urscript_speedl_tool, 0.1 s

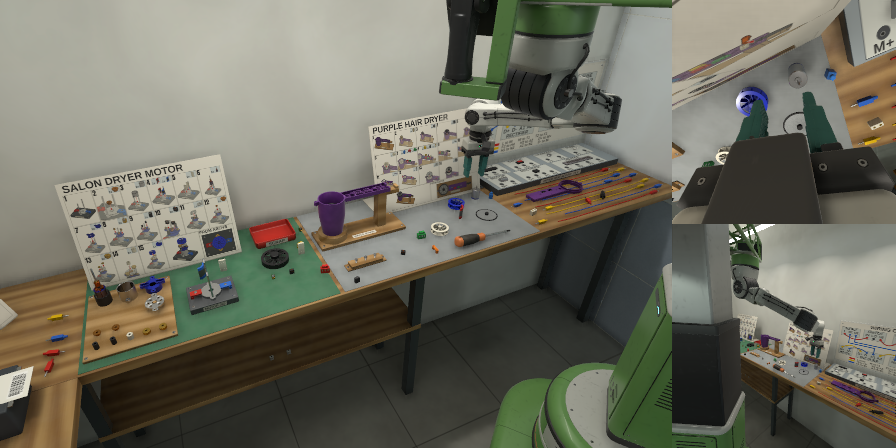R 455 687 1345, 0 100 -1, 99 0 13, 42. Base. Camera 793, -2 55 84, 100 3 0

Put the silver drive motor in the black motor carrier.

speedl(in_tool([0.009, 0.049, 0.027, 0.00, 0.00, 0.00]), a=5)
rq_move(141)
set_base([0.000, 0.000, 0.00])
